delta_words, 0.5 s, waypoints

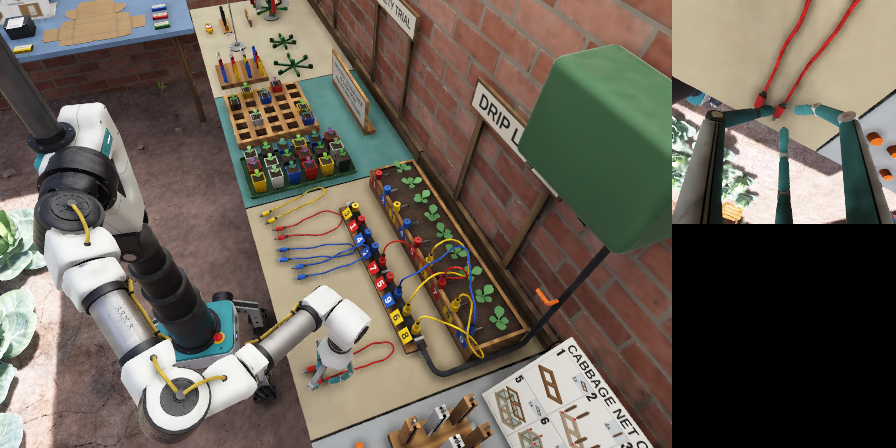R -46 1111 354, -23 97 -8, 36 0 -93, 35, tips 0 -24 200, 21 12 200, -20 12 199. Base. Camera 1156, -1 79 62, 100 1 0

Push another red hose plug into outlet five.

R left 3 down 14 near 1 tipaway 0 open 1t500500500i500500500m500500500 B500500500
